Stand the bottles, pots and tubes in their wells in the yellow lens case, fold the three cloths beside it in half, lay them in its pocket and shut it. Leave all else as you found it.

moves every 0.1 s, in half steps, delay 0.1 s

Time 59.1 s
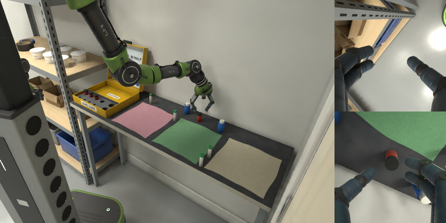C534 R549662503499600500400499501043t500470645i512529647m488529646e462589454 L331661508503588548494548412050t500534645i512468647m488468647e323583414

R498528499
R498522499
R496516498
R498510499
hold
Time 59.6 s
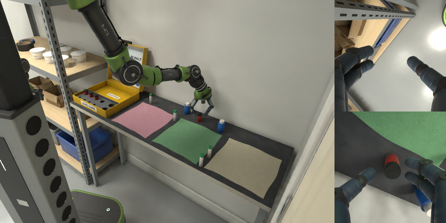C534 R549667503500600500400500501043t500470645i512529647m488529646e464588455 L331661508503588548494548412050t500534645i512468647m488468647e323583414

hold
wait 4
R496496498
hold
hold
hold
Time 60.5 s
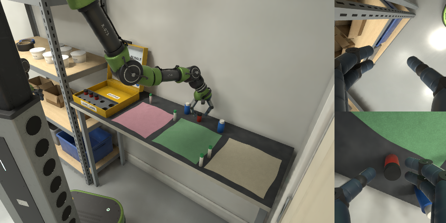C534 R549668503500600500400500501043t500470645i512529647m488529646e464588455 L331661508503588548494548412050t500534645i512468647m488468647e323583414

Ri500499500
Rt500505500i500495500m500496500
hold
Rt500505500i500495500m500496500
Rt500505500i500495500m500496500
Rt500504500i500495500m500496500
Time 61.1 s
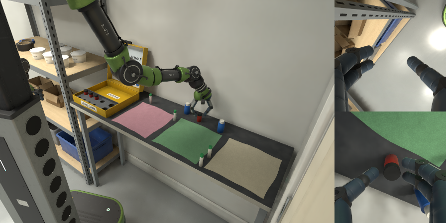C534 R549668503500600500400500501033t500475645i512524646m488525646e464588455 L331661508503588548494548412050t500534645i512468647m488468647e323583414

Rt500504500i500495500m500496500
Rt500504500i500495500m500496500
Rt500504500i500495500m500496500
Rt500504500i500495500m500496500
Rt500504500i500495500m500496500
